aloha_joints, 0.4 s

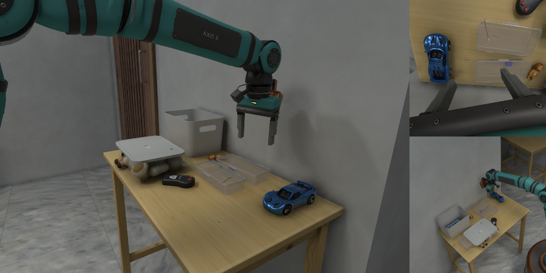R joints 55 14 88 3 75 -17, 498 -605 165, 8 -2 -100, 63 78 3, 86. Base. Camera -204 -440 370, 96 -2 -28, -2 -100 1
[0.961, 0.236, 1.537, 0.055, 1.306, -0.294, 0.78, 0.000, 0.000, 0.000]

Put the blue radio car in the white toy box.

[1.109, 0.251, 1.583, 0.066, 1.245, -0.163, 0.78, 0.000, 0.000, 0.000]
